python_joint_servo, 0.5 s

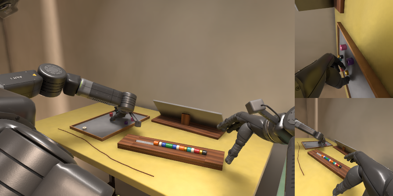R joints 48 53 -9 91 102 -73 -12, 546 -293 134, 1 58 -81, 81 47 34, 96, tips 15 -12 123, 21 106 124, 4 106 125, -13 107 122, -28 104 102. L joints 103 15 -121 56 48 -81 46, 702 303 19, -14 79 -60, -98 -17 0, 13, tips 15 -27 124, 15 -67 126, 6 -43 74, -10 -40 66, -21 -39 59. Torso joints 168. Base. Camera -7 -450 407, 76 59 -27, 61 -79 0
right.servo_j([0.830, 0.925, -0.163, 1.594, 1.780, -1.276, -0.204])
right.gripper.move(0.096)
right.move_thumb(0.015, -0.012, 0.123)
right.move_index(0.021, 0.106, 0.124)
right.move_middle(0.004, 0.106, 0.125)
right.move_ring(-0.013, 0.107, 0.122)
right.move_little(-0.028, 0.104, 0.102)
left.servo_j([1.801, 0.262, -2.105, 0.972, 0.836, -1.419, 0.798])
left.gripper.move(0.013)
left.move_thumb(0.015, -0.027, 0.124)
left.move_index(0.015, -0.067, 0.126)
left.move_middle(0.006, -0.043, 0.074)
left.move_ring(-0.010, -0.040, 0.066)
left.move_little(-0.021, -0.039, 0.059)
torso.move(0.168)
base.move(0.000, 0.000, 0.000)

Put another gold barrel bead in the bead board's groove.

right.servo_j([0.831, 0.925, -0.164, 1.594, 1.780, -1.277, -0.204])
left.servo_j([1.791, 0.259, -2.105, 0.962, 0.830, -1.412, 0.800])
left.gripper.move(0.000)
left.move_thumb(0.015, -0.036, 0.125)
left.move_index(0.016, -0.056, 0.126)
left.move_middle(0.006, -0.044, 0.074)
left.move_ring(-0.010, -0.040, 0.065)
